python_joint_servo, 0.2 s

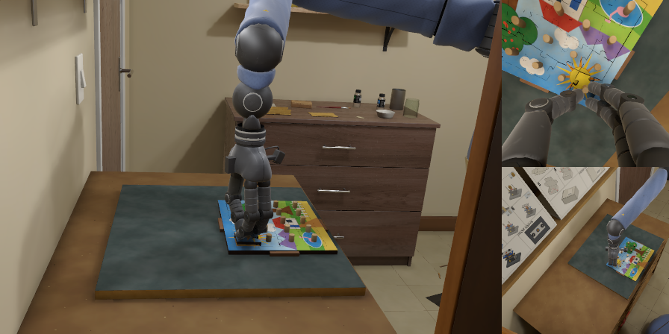R joints 101 22 -111 109 -71 4 60, 683 -15 61, -1 1 -100, -45 90 1, 4, tips 0 -14 177, 15 13 179, -15 11 178. Torso joints 727. Base. Camera 784 990 510, -10 -95 -30, -99 8 7
arm.servo_j([1.758, 0.382, -1.937, 1.903, -1.231, 0.072, 1.040])
arm.gripper.move(0.004)
arm.move_thumb(0.000, -0.014, 0.177)
arm.move_index(0.015, 0.013, 0.179)
arm.move_middle(-0.015, 0.011, 0.178)
torso.move(0.727)
base.move(0.000, 0.000, 0.000)

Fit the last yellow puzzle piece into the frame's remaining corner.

arm.servo_j([1.753, 0.381, -1.939, 1.900, -1.229, 0.066, 1.037])
arm.gripper.move(0.000)
arm.move_thumb(0.000, -0.012, 0.176)
arm.move_index(0.015, 0.011, 0.178)
arm.move_middle(-0.015, 0.011, 0.177)
